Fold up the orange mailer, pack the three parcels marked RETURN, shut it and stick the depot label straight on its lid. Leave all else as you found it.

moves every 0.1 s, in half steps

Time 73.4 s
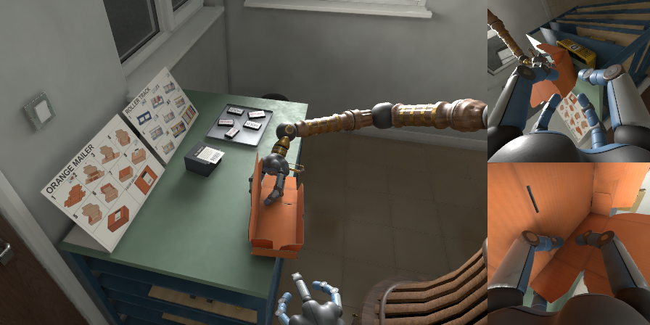C542 R514728456465552422423436492040t500473676i531500679m500532679r468502679e641689532 L537708355489548587534584458060t500540679i540500679m499461678r461500679e609620233

hold
hold
L502500502
hold
hold
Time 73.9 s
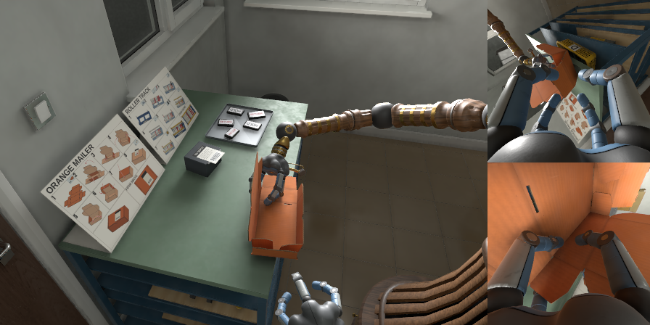C542 R514728456465552422423436492040t500473676i531500679m500532679r468502679e641689533 L537708355489548587534584458060t500540679i540500679m499461678r461500679e609620233

L499496504502500502500
L492494509504498503500
L487492514505496505500
L483488517509494508500e501528496
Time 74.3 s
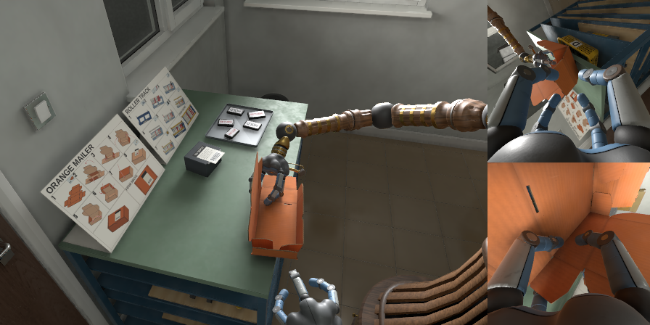C542 R514728456465552422423436492040t500473676i531500679m500532679r468502679e641689533 L534707357486545588532586461060t500540679i540500679m499461678r461500679e609623232

L476486520511492510500e498530498
L472484522510490512500e496534501
L468482523512488514500e498542500
L463480524512484514500e500548498
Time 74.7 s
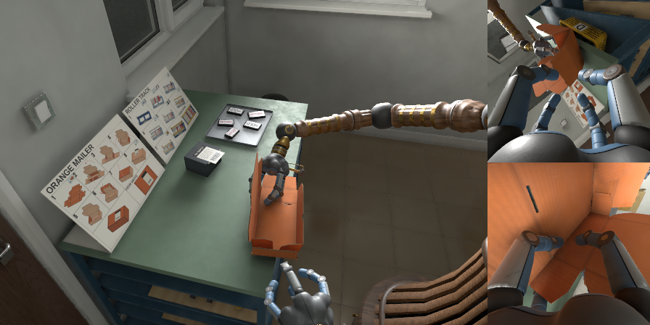C542 R514728456465552422423437492040t500473676i531500679m500532679r469502679e641689533 L528704361477537590527591470060t500540679i540500679m499461678r461500679e609630232

L458482521512482514500e500554500
L458486519512480514500e502560500
L455488515510478512500e504566503
L455494513508478512500e506570503
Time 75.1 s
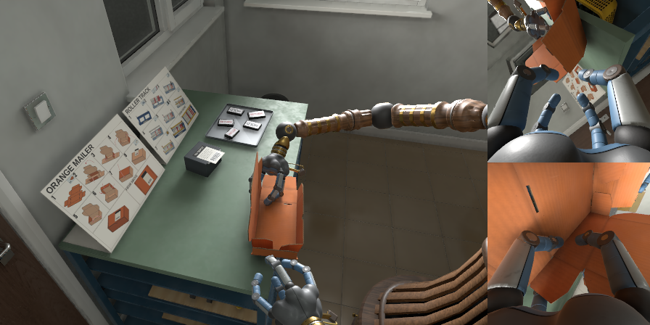C542 R514728456465552422423436492040t500473676i531500679m500532679r469502679e641689533 L518700365461526588522596481060t500540679i540500679m499461678r461500679e610641232

L458498509505478509500e505570507
L462506508503478507500e509580510
L464510508501478504500
L470518507498480500500
